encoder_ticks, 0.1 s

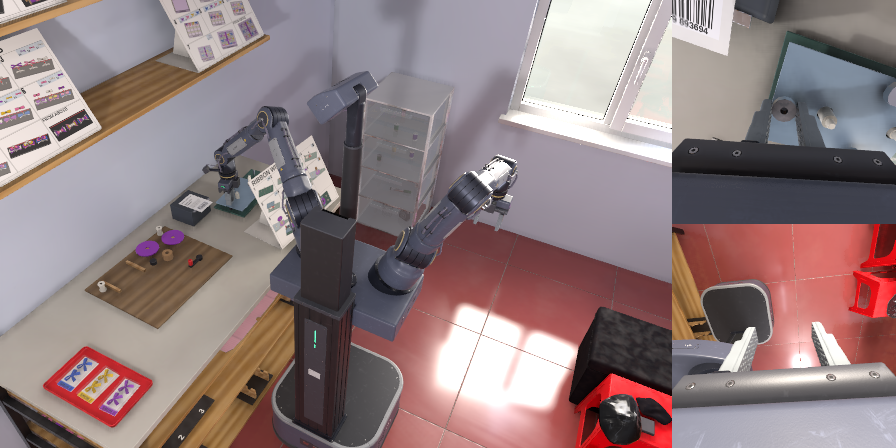R joints -16 -11 -29 112 -26 75 -6, 296 -365 306, 0 0 -100, -1 -100 0, 62. L joints 42 40 -43 85 29 46 16, 222 652 60, 0 0 -100, 96 28 0, 27. Torso joints 536. Base. Camera -1192 -511 1441, 69 33 -64, 46 -89 4
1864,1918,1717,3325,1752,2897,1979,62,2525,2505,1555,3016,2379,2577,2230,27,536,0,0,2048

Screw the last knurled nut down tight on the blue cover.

1864,1918,1717,3325,1752,2897,1979,62,2531,2508,1562,3013,2377,2574,2215,16,536,0,0,2048
